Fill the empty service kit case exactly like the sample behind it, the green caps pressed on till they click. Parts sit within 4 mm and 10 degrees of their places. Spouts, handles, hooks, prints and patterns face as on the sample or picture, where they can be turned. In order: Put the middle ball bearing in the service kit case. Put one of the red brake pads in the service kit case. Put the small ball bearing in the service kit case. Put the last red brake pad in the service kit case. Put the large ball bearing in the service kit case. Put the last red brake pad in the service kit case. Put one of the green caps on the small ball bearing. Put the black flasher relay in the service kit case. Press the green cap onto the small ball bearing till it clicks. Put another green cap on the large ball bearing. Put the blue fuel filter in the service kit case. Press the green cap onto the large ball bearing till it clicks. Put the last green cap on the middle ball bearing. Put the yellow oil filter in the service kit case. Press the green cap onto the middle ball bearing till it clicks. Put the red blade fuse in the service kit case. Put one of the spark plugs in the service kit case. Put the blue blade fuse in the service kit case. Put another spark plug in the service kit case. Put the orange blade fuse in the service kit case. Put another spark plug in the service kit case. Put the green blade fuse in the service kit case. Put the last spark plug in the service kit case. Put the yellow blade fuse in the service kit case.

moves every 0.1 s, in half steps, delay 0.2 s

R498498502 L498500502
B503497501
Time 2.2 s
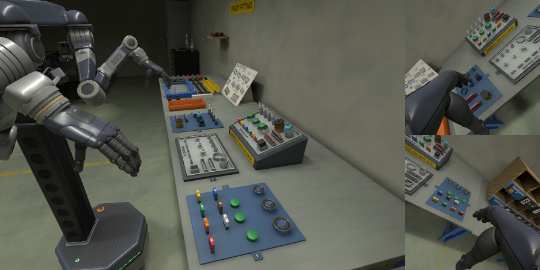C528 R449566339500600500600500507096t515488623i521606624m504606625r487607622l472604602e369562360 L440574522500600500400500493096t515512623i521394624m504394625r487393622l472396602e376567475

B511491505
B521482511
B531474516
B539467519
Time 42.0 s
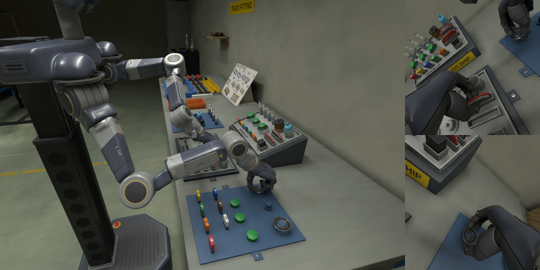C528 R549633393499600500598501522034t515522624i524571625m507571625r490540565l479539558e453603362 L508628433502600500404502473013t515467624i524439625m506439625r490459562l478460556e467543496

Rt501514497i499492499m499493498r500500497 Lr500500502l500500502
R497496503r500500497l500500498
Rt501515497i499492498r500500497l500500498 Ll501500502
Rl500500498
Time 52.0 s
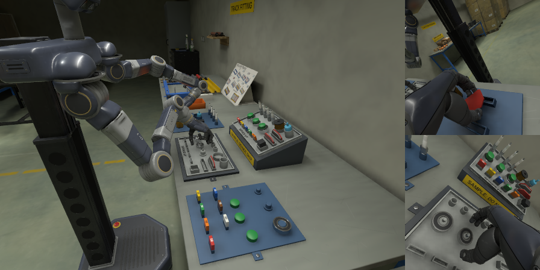C528 R496628471500600500598500521064t515507625i523586626m506586625r490540566l479539559e459608393 L461628557468595492558526577034t515479625i523431626m506431625r490460558l479460553e432552559

R547484408 L519488508502482492500r499499499l500499499e491512504
R547488406500498500500 L518492510504480491500
R547490406e479502448 L516494510504480491500t503491498i499510497m500501499r499498499
R547494406e482500453 L516496510504480491500
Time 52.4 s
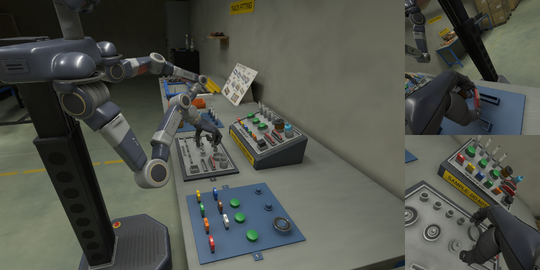C528 R507621451500600500598500521066t515506625i523587626m506587625r490540566l478539560e455609380 L465623559474596489549523584029t513476624i524429626m506435624r490459556l478459551e430551561

R549496406e480500459 L518498510504480491500
R549498406e482498463 L519498508504480491500
R549498406e485494466 L515498505504480493500t500495499i500503500m500502500
R547498406e489492467 L513498507506482493500t500497500
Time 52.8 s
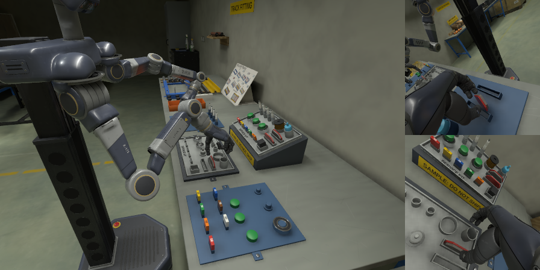C528 R517620430500600500598500522066t515506625i523587626m506587625r490540566l478539560e450609370 L469623561482598489536517591017t516469622i523438624m506436623r490457556l478458551e428550562

R538498422 L509498504504486493500t499503502i501499502m501501502r500503510l501502509
R517500461 L504498501501492496500t499503502i500500501m501501502
Lt499501502i500502501m500502502
R498500502 Lt500498501i500504500m500504500l500500502
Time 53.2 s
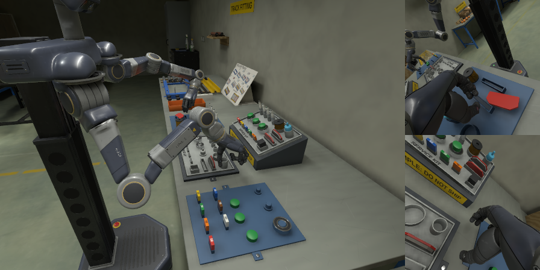C528 R526620414500600500598500522066t515506625i523587626m506587625r490540566l478539560e448608365 L472623562488599489526513595013t516467622i523439624m506438624r490458558l478459552e425550563

R498498500 Lt500496500i500504500m500505500
Lt500495500i500505500m500505500
Li500504500m500505500
Lt500496500i500505500m500505500
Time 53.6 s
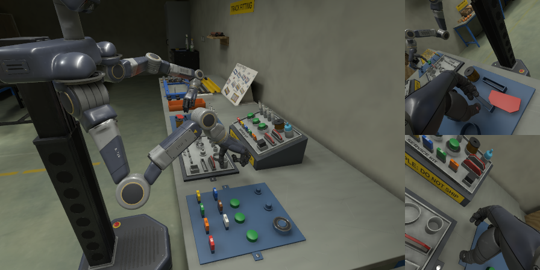C528 R527620413500600500598500522066t515506625i523587626m506587625r490540566l478539560e448608365 L473623563488599489525514596011t515467624i524442625m506441625r490460566l479461559e425550563

Lt500496500i500505500m500505500
L498492498t500496500
L498478498t500496500
L498472500t500498500
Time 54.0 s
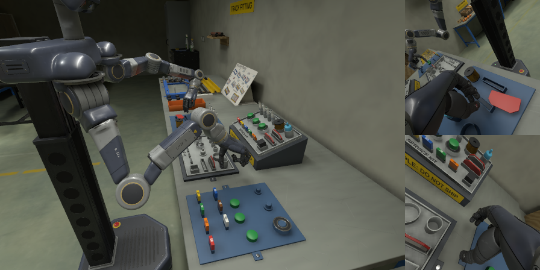C528 R527620413500600500598500522066t515506625i523587626m506587625r490540566l478539560e448608365 L473623563488599489525514596000t515461624i524448626m506448625r490460566l479461559e425550563

L496478499t500495499i499503499m500503499
L498486498t500491497i499505498m499505498r500499498l500500497
Lr501500497l501500497
Lt500497499i500502499m500502499
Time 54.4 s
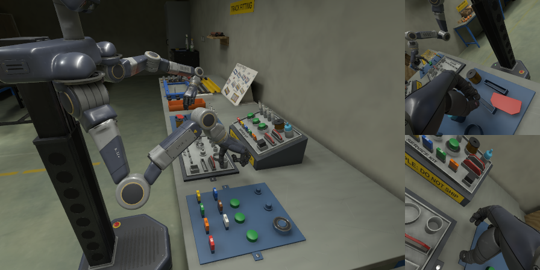C528 R527620413500600500598500522066t515506625i523587626m506587625r490540566l478539560e448608365 L473618563488599489525513596000t515459625i524449626m507449626r490460566l479461559e424548564

Lr500500497l501499498
hold
L497498497t500498499i499500500
Lt500508502i501488503m499506493
Lt500525503i500470504m498512477r500500501
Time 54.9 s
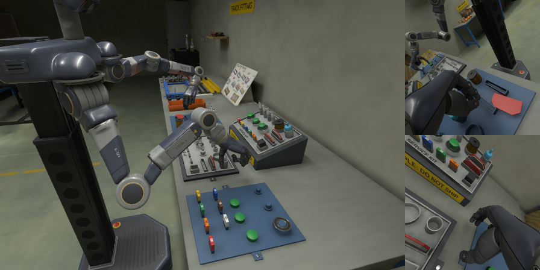C528 R527620413500600500598500522066t515506625i523587626m506587625r490540566l478539560e448608365 L473618563488599489525514596000t515459624i524450625m507450625r490460561l479460555e424547564

Lt499536502i495456501m499510461r500500502l500500502
Lt500539498i492460496m501500460r500500504l501501503
Lt500531496i493474495m501495475r500499503l500501504
Lt500519496i495488496m501496490r500500502
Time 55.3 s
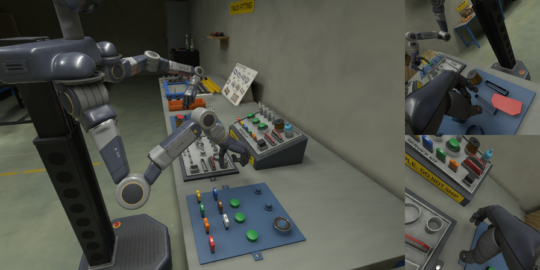C528 R527620413500600500598500522066t515506625i523587626m506587625r490540566l478539560e448608365 L473618563488599489525514596035t515487627i522412629m505463592r490460563l479460556e424547564

Lm500498497r500500501
Lt500503499
R502500492 L494498501500496498500t500496501i499505501m500499499
R509500477 L483498504502488498500i500505501
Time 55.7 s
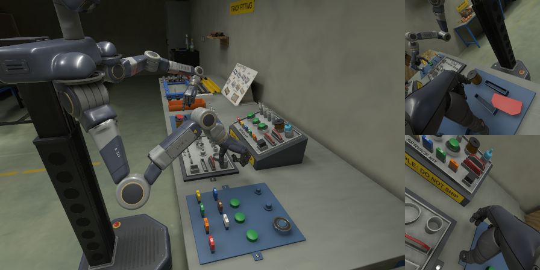C528 R527620413500600500598500522066t515506625i523587626m506587625r490540566l478539560e448608365 L473618563488599489525514596070t515511623i516396624m506457575r490460565l479461559e424547564

R519498459 L474498509503482497500t500495501i500501500
R530498439e502494490 L472498508503478497500t500491502i500502501m500500499r500500499l500500499e451486518
R538498420e504484474 L474498509505474497500t500498501i500496499m501500500r500500501l500501500e449484515
R544500411e508476465 L478500507505474497500t500492502i500503501m500500499r500500499l500500499e448490515
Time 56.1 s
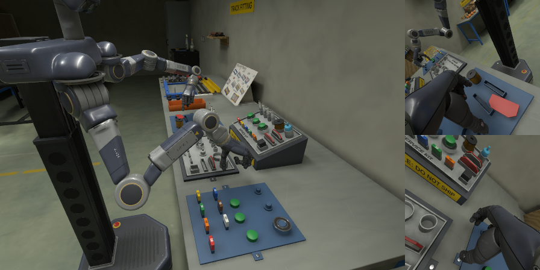C528 R529620408500600500598500522066t515506625i523587626m506587625r490540566l478539560e448607364 L470618564490599490518512598062t515507624i515404627m506456574r490460566l479461560e418546566

R547500408 L478502505505474495500t500487502i500511502m500500497r500500497l501500497e444506514
R547500410 L478504505505474497500t500484501i500515502r500500497e444508510
R545500409 L480508506505474497500m500500497r500500497
R545500409 L485512505505474497500t500494500i500505500m500500497r500500497l500500498
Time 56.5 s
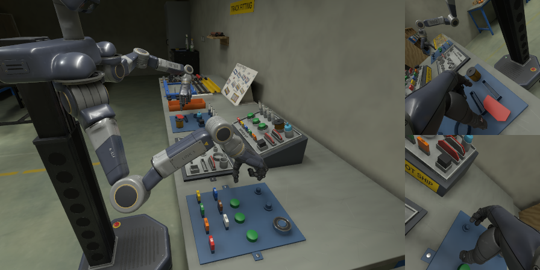C528 R540620388500600500598500522066t515506625i523587626m506587625r490540566l478539560e450602356 L465618566495600492496508600047t515495627i515410628m506456572r490460564l479461557e403544570

R544504411 L487514505505474497500t500517498i500484497m500500503r500500502l500500502
R544510411e520462482 L489518504505476497500r500501503l500500502
R540514419 L492522500507476497500m500500504
R533520434 L492524498507476497500r500500502l500500502
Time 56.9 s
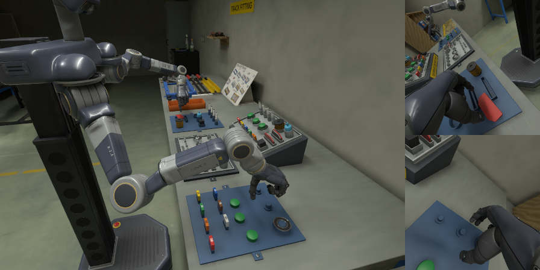C528 R550621368500600500598500522066t515506625i523587626m506587625r490540566l478539560e454595351 L462621568498600495477504597048t515496626i515409627m506456572r490460563l479461557e393545571

R522526456 L494524501504476499500
R511524476 L496520501504480499500
R502518492 L496516499502488498500
hold
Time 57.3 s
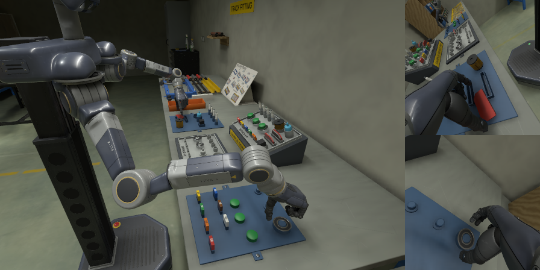C528 R557625356500600501598500522066t515506625i523587626m506587625r490540566l478539560e457592351 L461626568499600499462501592061t515505625i515401625m506456574r490460565l479461559e388546571

R498502500
hold
hold
hold
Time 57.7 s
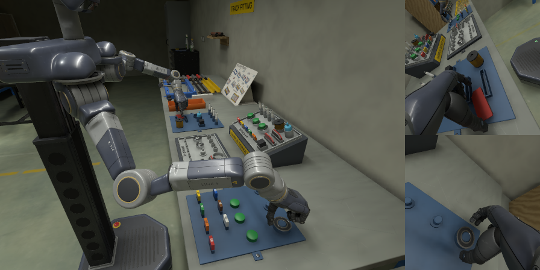C528 R557627355500600500598500522066t515506625i523587626m506587625r490540566l478539560e457592351 L460628568500600500457500590061t515505625i515401625m506456574r490460566l479461559e386547571

hold
R498498502 L498500500
L498500502
R498498500
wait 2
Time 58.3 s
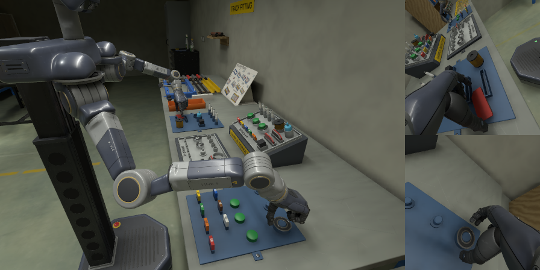C528 R557627355500600500598500522066t515506625i523587626m506587625r490540566l478539560e457592351 L460628568500600500457500590061t515505625i515401625m506456574r490460566l479461559e386547571

R498506500 L500506498502500500500
R496512499 L500514498
R496516499 L498520498e506504499
R498518500 L498520500
R498516500 L498514500
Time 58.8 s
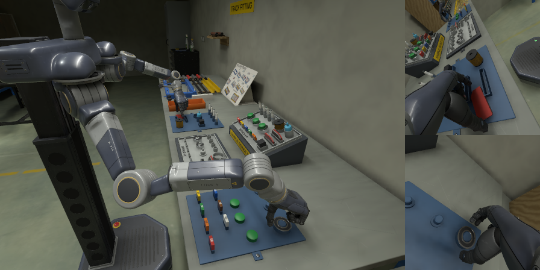C528 R557629355500600500598500522066t515506625i523587626m506587625r490540566l478539560e457593351 L461630568500600500457500590061t515505625i515401625m506456574r490460566l479461559e387548571

R498510500 L498510500
hold
R498500500 L498500500
hold
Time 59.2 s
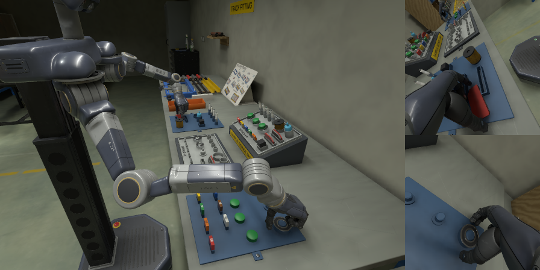C528 R557632355500600500598500522066t515506625i523587626m506587625r490540566l478539560e456594352 L461634568500600500457500590061t515505625i515401625m506456574r490460566l479461559e388549571

hold
R498500500t500504500i500496500m500495500 Lt500497500i500505500
R498502500
Ri500496500m500495500
Rt500504500i500496500m500495500 Lt500498500
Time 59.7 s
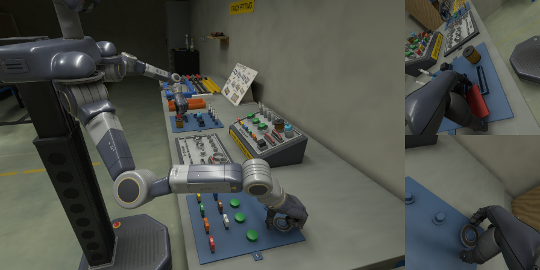C528 R557633355500600500598500522060t515509625i523584626m506584625r490540566l478539560e456594352 L461634568500600500457500590057t515503625i515406626m506456574r490460566l479461559e388549571

R498498500i500495500m500495500 Lt500499500i500502500
Rt500503500i500495500m500495500 L498500500t500494501i500508501m500500499r500499499l500500499
Rt500504500i500495500m500495500 L498502500t500501500i500502500m500500501r500499500l500500501
Rt500504500i500495500m500495500 L498506500t500494500i500507500m500500499r500500499l500500499
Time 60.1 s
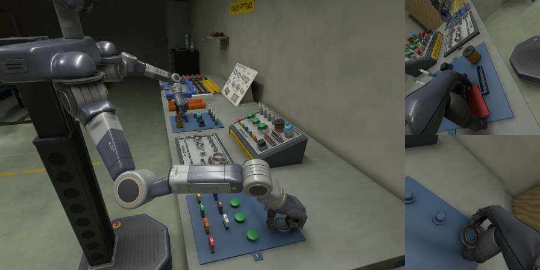C528 R557633355500600500598500522052t515512625i523580626m506579625r490540566l478539560e456594352 L461634568500600500457500590054t515501625i515408626m506456574r490460566l479461559e388549571

Rt500499500i500495500m501500500 L498506500t500488500i500512500m500500497r500500497l501500497
Rt500504499i500498499m500498499r500500499 L498506500t500487500i500513500l501500497
Rt500511498i500496499m500495498r500500497l501501498 Lt500491500i500511500m500500497r500500497l501499497
Rt501518498i499493499m499491498 Lt500495500i500508500m500500497r500500497l501500498
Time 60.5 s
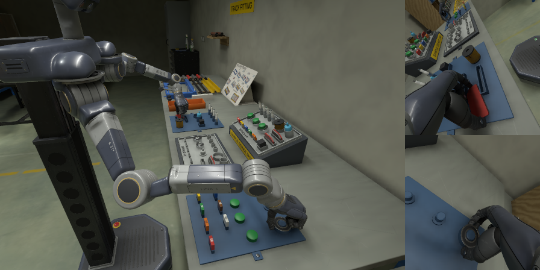C528 R557633355500600500598500522049t515513625i524576626m507577626r490540566l478539560e456594352 L461634568500600500457500590049t515497625i515411626m506456572r490460563l479461557e388550571

Rt501517498i499491499r500500497l501500497 L498506502t500497500i500506500m500500497l500500498
Rt501517498i499490499m500490498r500500497l500500497 Lt500498500i500504500m500500497r500499498l500499498
Rt501517497r500500497 Lt500497500r499499499
Rr500500497l500500498 Lt500492501i501509501r499499499l500499499
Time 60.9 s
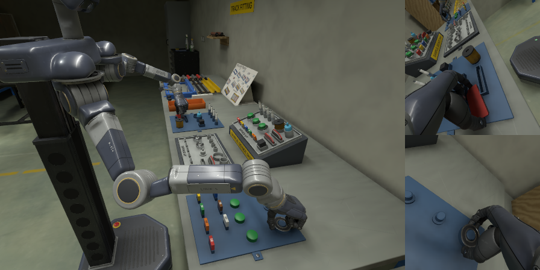C528 R557633355500600500598500522045t515516624i523576625m506576625r490540563l479539556e456594352 L461634568500600500457500590050t515498625i515411625m506456568r491460560l479460554e388550571

Rr500500497l501501498 Lt500489501i501511501m500499498r499499498l500499499
Lt500488500i501513500m500500497r500499498l500499498
Rr500501497l500501498 Lm500500497r500499498
Lm500499498r500499498
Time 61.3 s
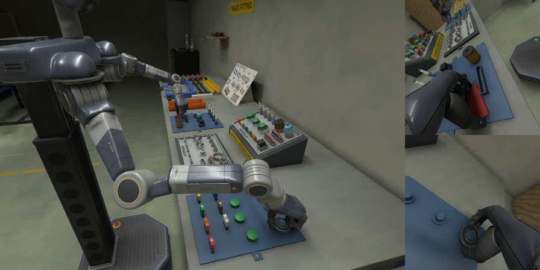C528 R557633355500600500598500522045t515515624i524576626m506575625r490540559l479540554e456594352 L461634568500600499457501590049t515497625i515411625m506456565r490458558l478459553e388550571

Ll500500499
Ri499490498r499501499l500501499
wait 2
Rr500502499l500500499 L498502502
L498500502
L498494502
L498490502
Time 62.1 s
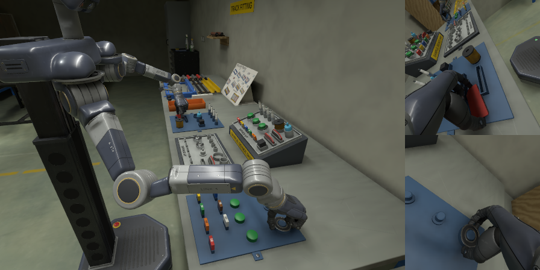C528 R557633355500600500598500522045t515515624i524576625m506575625r490542556l478542551e456594352 L461634568500600499457501590049t515497624i515411625m506455563r490458556l478459551e388550571

L498484500
L498482498t501490500i501511500m500500499
L498480498
L498480500
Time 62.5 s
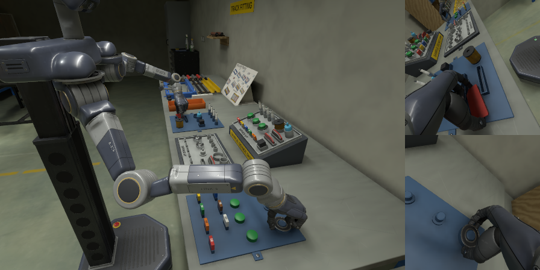C528 R557633355500600500598500522045t515515624i524575625m506575625r490543556l478542551e456594352 L461632568500600500457500590050t515498624i515411625m506455563r490458556l478459551e387549571

hold
hold
hold
L498498498
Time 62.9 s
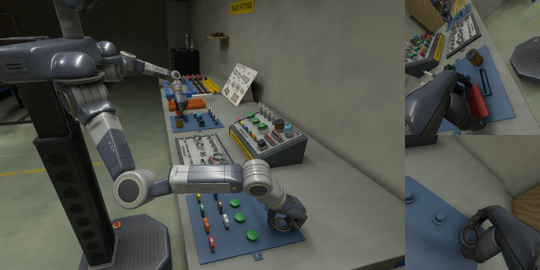C528 R557633355500600500598500522045t515515624i524575625m506575625r490543556l478542551e456594352 L461630568500600500457499590050t515498624i515412625m506455562r490458556l478459551e387547571

Le490532498
Le479560493
Le485564493
Le490562490
Le493566486
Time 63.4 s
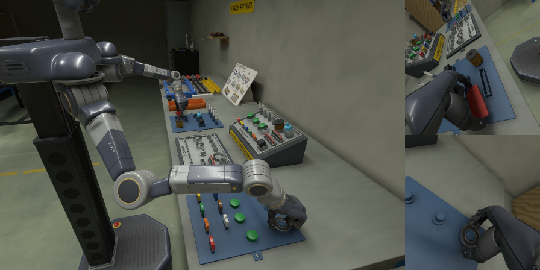C528 R557633355500600500598500522045t515515624i524575625m506575625r490543556l478542551e456594352 L461629568500600500457500590050t515498624i515412625m506455562r490458556l478459551e383557570

Le498566483
L498498500e502564480
Le507562477
L498498500e511560476
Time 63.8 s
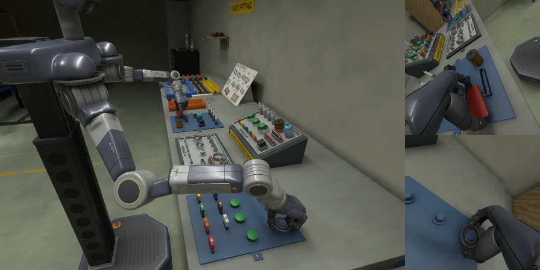C528 R557633355500600500598500522045t515515624i524575625m506575625r490543556l478542551e456594352 L461629568500600500457500590050t515498624i515412625m506455562r490458556l478459551e382568567

Rt502518497 Le516558475
R498488500 L500492500500496500500e515540481
R498476500 L502480498500494500500
R495462503 L508474500502486500500
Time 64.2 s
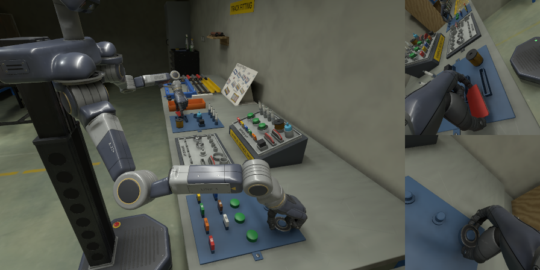C528 R557633355500600500598500522045t515515624i524575625m506575625r490543556l478542551e456594352 L461629568500600500457500590050t515498624i515412625m506455562r490458556l478459551e384583561

R492456507 L516476500500478500500
R481460529 L520482500500472500500
R465468556 L524488501500470500500
R452478579e476526507 L522492501500470498500
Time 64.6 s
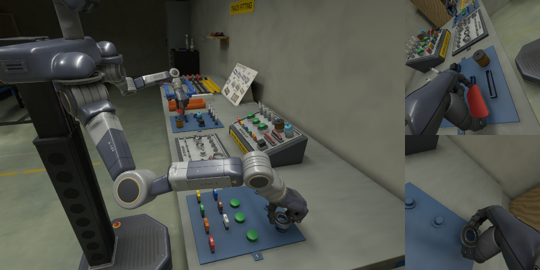C528 R556625357500600500598500522045t516515624i524575625m506575625r490543556l478542551e456593351 L464625568500600500445500584050t515498624i515412625m506455562r490458556l478459551e384583561

R446484588e475528511 L520494500500470498500
R445490592e480530518 L518496500500468500500
R444492594 L520496500500470500500
R444494594 L520496500500470498500
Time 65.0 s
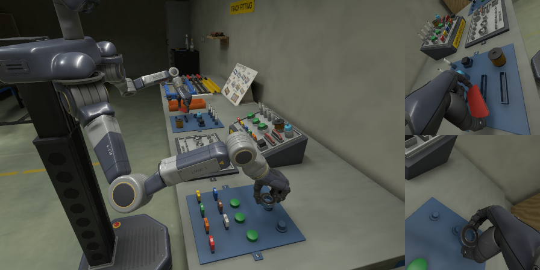C528 R548621372500600500598500522045t516515624i524575625m506575625r490543556l478542551e451598353 L468623569500600500430500571050t515498624i515412625m506455562r490458556l478459551e383585560

R442496594 L520498500500470498500e495504497
R442498594 L518498500500470498500
R445498592 L518498500500470500500
R444498594e500514527 L519498498500468500500
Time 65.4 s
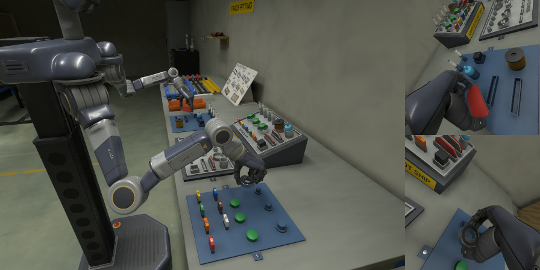C528 R536620393500600500598500522045t516515624i524575625m506575625r490543556l478542551e447605359 L473623569500600500415500553050t515498624i515412625m506455562r490458556l478459551e382586559

R445498592e505510526 L519498498500468498500
R443498592e508508530 L518498500500470498500
R443498592e511506533 L519498498500470500500
R445498592e517504534 L521500498500470500500
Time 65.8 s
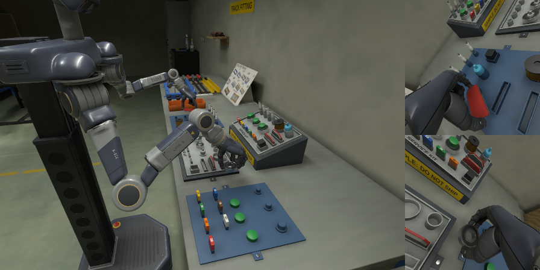C528 R524620413500600500598500522045t516515624i524575625m506575625r490543556l478542551e446609365 L478623569500600500405500531050t515498624i515412625m506455562r490458556l478459551e382588558

R445500592502500502500e524502538 L521500498500470498500
R443500592e528498539 L523500499500470498500
R443500592e531494544 L523502499500470500500
R449504583e527494543 L523506499500470500500
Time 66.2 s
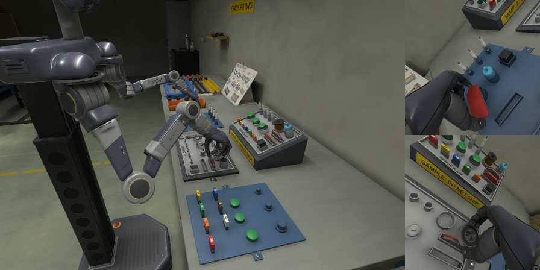C528 R510620437499600500598501522045t516515624i524575625m506575625r490543556l478542551e451610375 L483624569500600500400500506050t515498624i515412625m506455562r490458556l478459551e384589557

R456510570 L523510499502470498500
R469516548 L517512498502476498500
R483522523 L509514498500484500500
R492518507 L503510497500492500500
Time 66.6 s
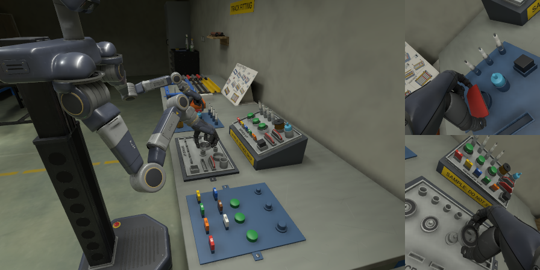C528 R501621453499600500598501522045t516515624i524575625m506575625r490543556l478542551e454610382 L488625570501600500401501486050t515498624i515412625m506455562r490458556l478459551e386591557

L499504496
Lt502489501i500510500
hold
hold
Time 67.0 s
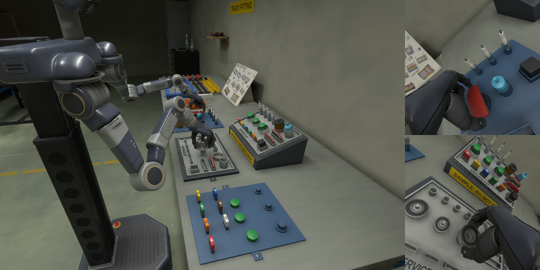C528 R498625456499600500598501522045t516515624i524575625m506575625r490543556l478542551e453611384 L489628569501600500402501478050t515498624i515412625m506455562r490458556l478459551e388592555

hold
R499498496 Lt499489500
R501498494 L498496498
hold
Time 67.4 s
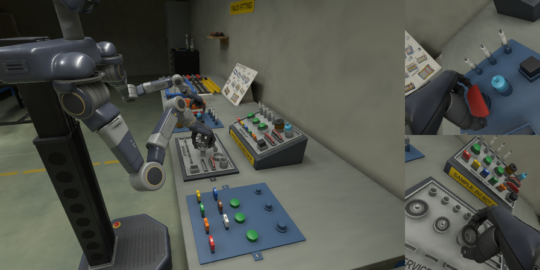C528 R499625456499600500598501522045t516515624i524575625m506575625r490543556l478542551e453611384 L489628570501600500402501478050t517498625i515412625m506455562r490458556l478459551e387592555

hold
R498500498
R497504497t500518497 L498500498
R497508497 L498502498
R497516497498500498500 L498504498
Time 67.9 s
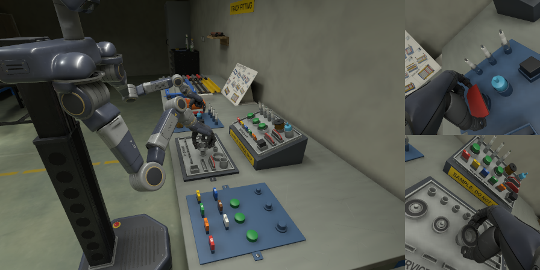C528 R499625456499600500598501522045t516515624i524575625m506575625r490543556l478542551e453611383 L489628570501600500402501478050t515498624i515412625m506455562r490458556l478459551e388592555

R498522498 L498504498
R498520498500500500500 L498504498
R498516498 L498504498
R498514498 L498504498
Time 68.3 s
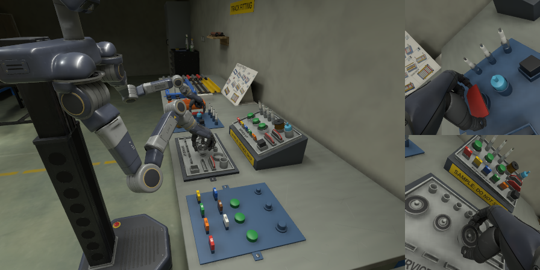C528 R499629456500600500598500522045t515515624i524575625m506575625r490543556l478542551e450612383 L490629570501600500402501478050t515498624i515412625m506455562r490458556l478459551e388593555

R498510498
hold
hold
hold
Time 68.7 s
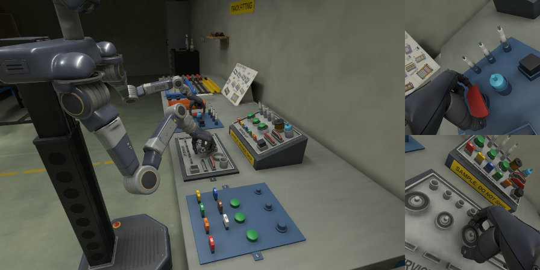C528 R499632456500600500598500522045t515515624i524575625m506575625r490543556l478542551e448613382 L490630570501600500402501478050t515498624i515412625m506455562r490458556l478459551e387593555

hold
R498500498t500514498i499493499m500493498 L498500498t500492500i501508500
R498502498t500505500i500498500m500498500 L498502498t500497500i500503500
Rt500499500i500501500m500501500 Lt500501500i500499500
Rt500498500i500502500m500502500 Lt500502500i500498500
Rt500497500i500503500m500503500 Lt500503500i500497500
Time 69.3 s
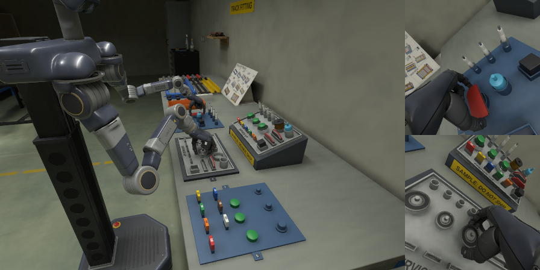C528 R499632456500600500598500522048t515513625i524577625m506576626r490543556l478542551e448613382 L489631570501600500402501478052t515499624i515410625m506455562r490458556l478459551e387594554

Rt500496500i500504500m500504500 Lt500504500i500496500
Rt500496500i500505500m500506500r500498504l500499504 Li500494500m500501505r500500503l500500503
Rt500499500i500504500r500499504l500499503 Lt500501500i500496500m500502507r500501504l500501503
R498496498r500498507l501498506 L498496498498500500500t500501500i500497500m500501508r500500505l501502506
R498480498l501500503 L498496500486500497500m500500506r500501505l501501503
